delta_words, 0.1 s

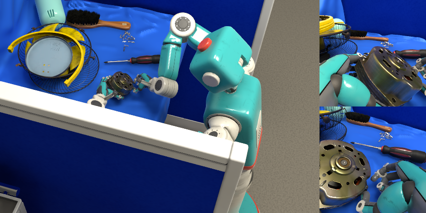R -28 1426 1107, -71 71 -2, 4 6 100, 10, tips 11 17 72, 11 45 73, 4 29 49, -6 27 43, -14 26 39. L -84 1417 1093, 69 54 49, 50 14 -86, 63, tips 10 12 79, 14 -75 79, 3 -75 81, -9 -73 79, -19 -67 69. Camera 1457, 4 81 58, 100 -4 0

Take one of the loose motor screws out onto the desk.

R left 3 down 4 tipaway 0 close 1t500500500i499499500m500500500r500500500l500501500 L right 0 tipaway 0 close 1t498496501i498505502m500506501r502504501l500500500
